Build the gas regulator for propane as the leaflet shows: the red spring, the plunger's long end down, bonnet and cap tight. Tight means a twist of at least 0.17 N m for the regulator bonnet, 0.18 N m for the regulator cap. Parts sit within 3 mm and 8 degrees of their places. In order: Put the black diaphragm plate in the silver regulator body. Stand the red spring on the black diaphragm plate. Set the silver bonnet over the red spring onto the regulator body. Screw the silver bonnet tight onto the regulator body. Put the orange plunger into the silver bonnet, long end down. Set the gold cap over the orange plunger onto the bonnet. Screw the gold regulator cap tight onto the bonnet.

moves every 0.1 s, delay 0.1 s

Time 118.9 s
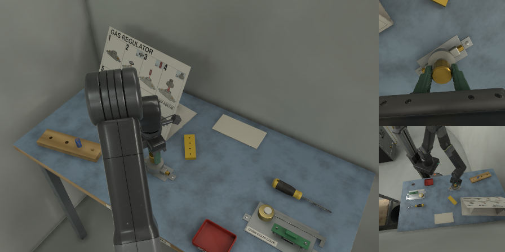C548 R474740430500600500540500408035e469612368

R500499499500554500500
R500499499500554500500
R500499499500554500500
R500499499500554500500
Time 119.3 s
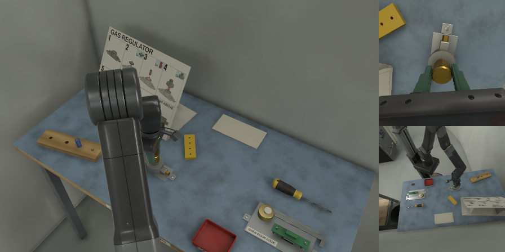C548 R474740430500600500459500409035e469612368

R500499499500554500500
R500499499500553500500
R500499499500553500500
R500499500500554500500
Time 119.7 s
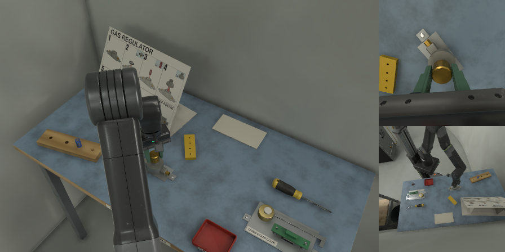C548 R474740430500600500405500468035e470612368

R500499500500554500500
R500499500500554500500
R501499500500554500500
R501499500500554499500
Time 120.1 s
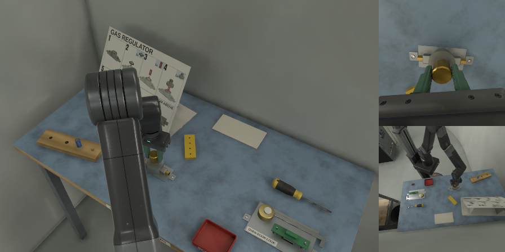C548 R474740430500600500412499548035e469612368

R501499499500554499500
R501499499500554500500
R501499499500554500500
R501499499500554500500
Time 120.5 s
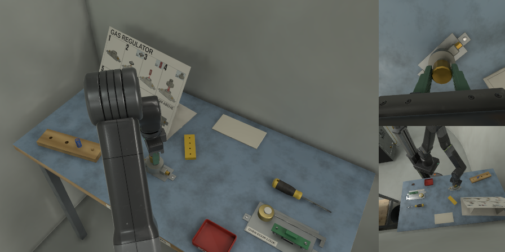C548 R474740430500600500476500597035e469612368

R501499499500554500500
R501499499500554500500
R501499499500553500500
R501499499500553500500
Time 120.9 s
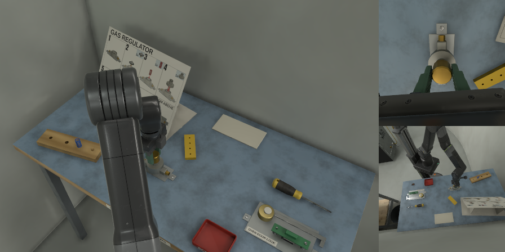C548 R474740430500600500555500583035e469613368

R501499499500550500500
R501499499500531500500
R501499498500511500500
hold
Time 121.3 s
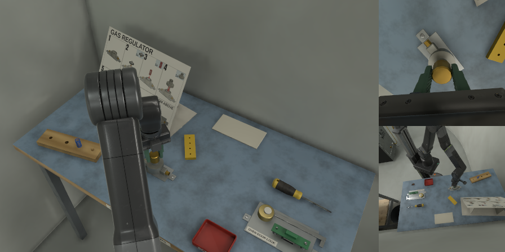C548 R474740430500600500592500539035e469613368

hold
R501499498500500500511
hold
hold
hold
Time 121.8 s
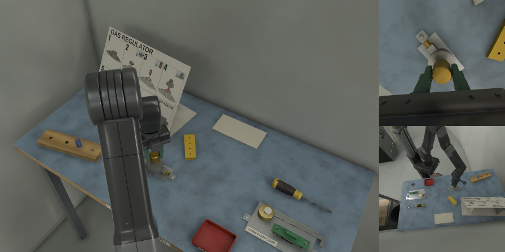C548 R474740430500600500592500538044e469612368

R500500499500499500500
hold
hold
hold
R500499499500478500500
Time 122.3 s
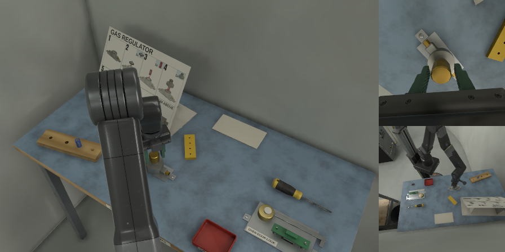C548 R474740430500600500592500539046e470613368

R500499499500456500500
R500499499500449500500
R499499499500449500500
R499499499500449500500
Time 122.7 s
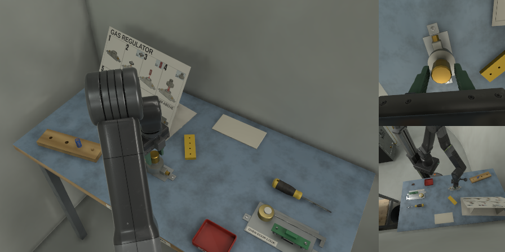C548 R474740430500600500560500580046e469613368

R500499499500449500500
R500499499500449500500
R500499499500449500500
R500500499500449500500
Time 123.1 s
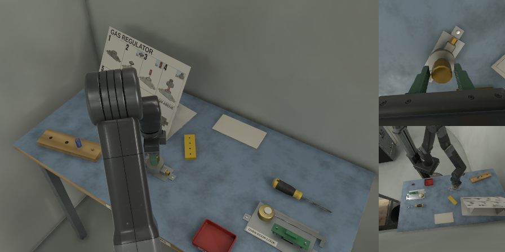C548 R474740430500600500486500599046e469613368

R500500499500449500500
R500499499500448500500
R500499499500448500500
R500499499499449500500
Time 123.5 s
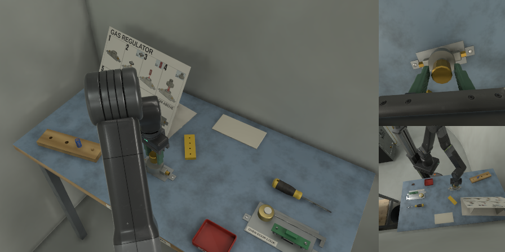C548 R474740430500600500420500560046e469613368

R500499499499449500500
R500499499500449501500
R500499499500449501500
R500499499500449500500
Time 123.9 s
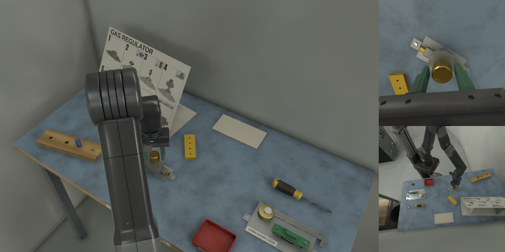C548 R474740430500600500401500485046e469613368

R500500499500449500500
R500500499500449500500
R500499499501448500500
R500499499500448500500
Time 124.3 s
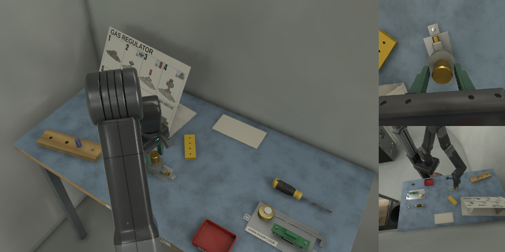C548 R474740430500600499440500420046e469613369

R500499499500449500500
R500499499500449500500
R500499499500449500500
R500499499500449501500
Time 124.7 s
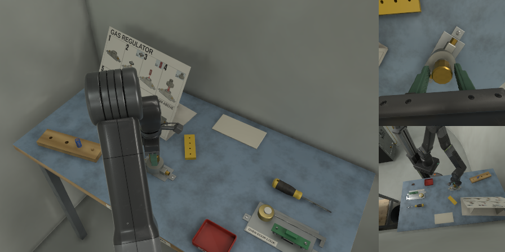C548 R474740430500600500515500401046e469613368

R500499499500449501500
R500499499500449500500
R499500499500452500500
R499500499500470500500
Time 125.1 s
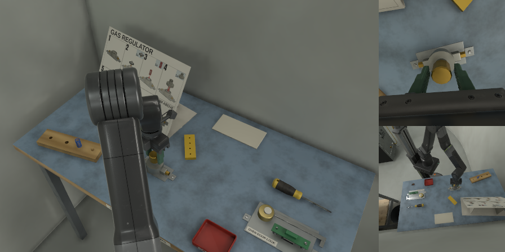C548 R474740430500600500581500441046e469613368

R500499499
hold
R500499499501500500460
R500499499500500500460
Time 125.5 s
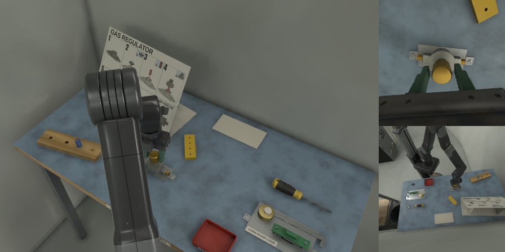C548 R474740430500600500593500464046e469613368

R500499499500500500460
R500500499
R500500499500500500464
hold
